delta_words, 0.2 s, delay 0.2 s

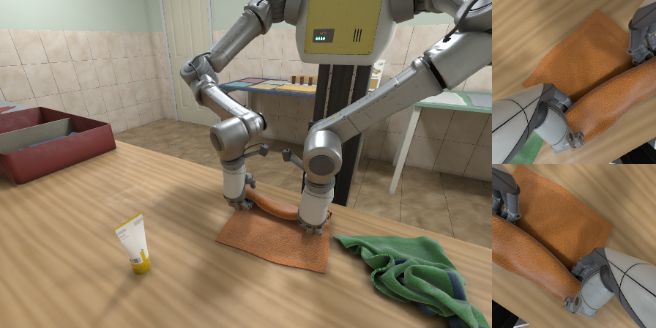R 12 429 641, 37 64 67, -30 77 -56, 33, tips 15 26 134, 25 75 135, 6 75 135, -12 76 131. L 183 429 548, 37 64 67, 31 -77 56, 30, tips 15 -29 134, 25 -75 135, 6 -75 135, -11 -75 131. Base. Camera 473, 0 45 89, 100 1 0

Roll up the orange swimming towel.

R left 14 up 4 near 25 tipnear 1 tipleft 1t500500500i500500500m500500500r500501500 L left 14 up 5 near 25 tipnear 2 open 2t500502500i500501499m500501500r500500500
